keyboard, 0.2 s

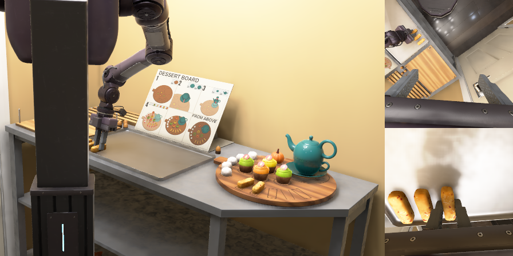R -332 641 1817, -15 97 -18, 78 0 -63, 21. L -611 73 1821, 0 100 0, -99 0 -16, 110. Base. Camera 665, 2 29 96, 100 -5 0

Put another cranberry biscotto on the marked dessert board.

R> x5
